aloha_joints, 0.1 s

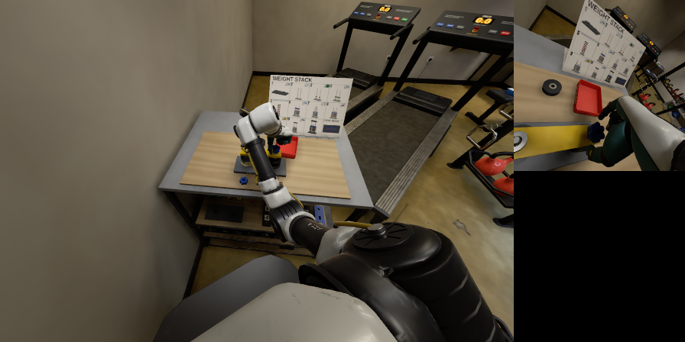R joints 31 7 98 -29 -108 50, 497 -363 1028, 0 -1 -100, 40 -92 0, 33, tips 15 15 124, 16 82 125, 7 44 75, -10 40 66, -21 39 59. Torso joints 408. Base. Head -28 49. Camera 65 -40 1506, 57 -31 -77, -47 -88 0
[0.539, 0.120, 1.705, -0.501, -1.885, 0.865, 0.34, 0.015, 0.015, 0.124, 0.016, 0.082, 0.125, 0.007, 0.044, 0.075, -0.010, 0.040, 0.066, -0.021, 0.039, 0.059, 0.408, 0.000, 0.000, 0.000, -0.494, 0.861]

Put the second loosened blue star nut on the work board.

[0.538, 0.124, 1.708, -0.497, -1.885, 0.864, 0.33, 0.015, 0.015, 0.124, 0.015, 0.079, 0.125, 0.007, 0.044, 0.075, -0.010, 0.040, 0.066, -0.021, 0.039, 0.060, 0.408, 0.000, 0.000, 0.000, -0.493, 0.861]
